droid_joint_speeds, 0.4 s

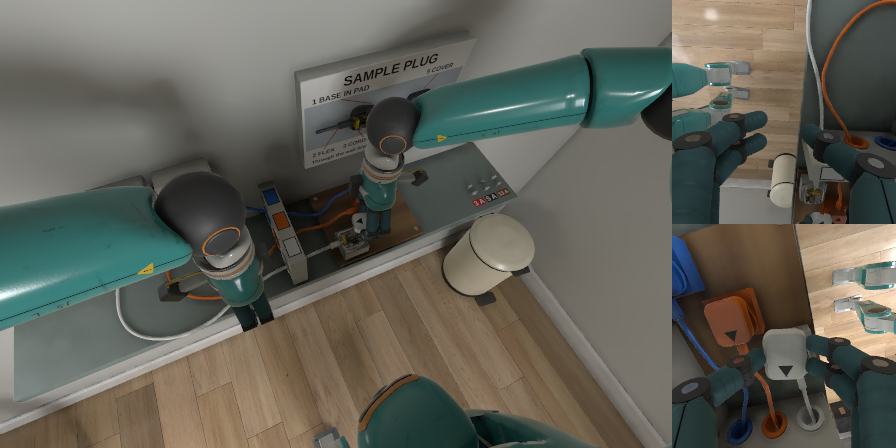R joints 111 47 -104 95 -71 65 70, 471 -96 91, -1 2 -100, -99 14 2, 34, tips 0 -25 145, 12 27 146, -12 26 146. L joints 123 62 -108 119 -69 65 75, 377 138 153, -1 0 -100, 100 5 -1, 30, tips 0 24 146, 12 -23 146, -12 -23 146. Torso joints 481. Base. Camera 212 94 633, 43 -21 -88, -35 -93 5

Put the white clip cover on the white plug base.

[-0.07, -0.19, 0.05, -0.07, -0.07, -0.01, -0.29, 0.85, 0.000, 0.000, 0.000, 0.000, 0.000, 0.000, 0.000, 0.000, 0.000, 0.00, 0.00, 0.00, 0.00, 0.00, 0.00, 0.00, 0.76, 0.000, 0.000, 0.000, 0.000, 0.000, 0.000, 0.000, 0.000, 0.000, 0.000, 0.000, 0.000, 0.000]
